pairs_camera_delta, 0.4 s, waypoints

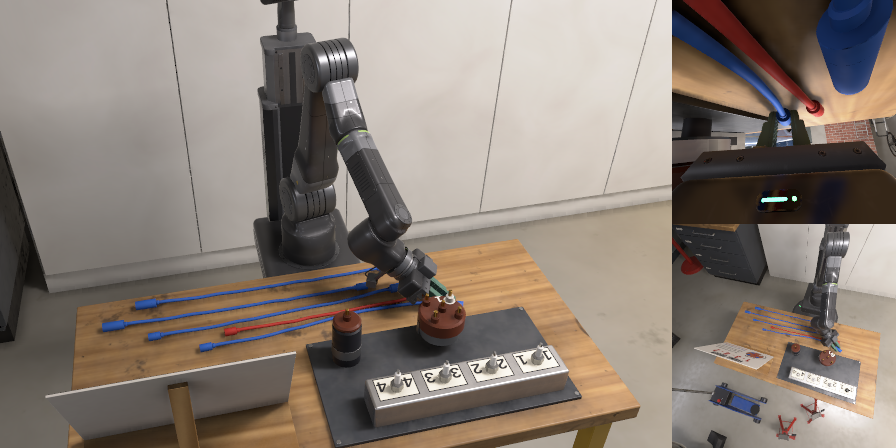R 237 165 1507, 75 60 27, 18 -58 79, 18. Base. Camera 1043, 0 -80 -59

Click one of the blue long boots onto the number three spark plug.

position x=-1 y=-60 z=-61 rotation rx=-16.3 ry=-15.4 rz=-0.2 grip=-18 | base forward=+0 left=+0 turn_left=+0.0
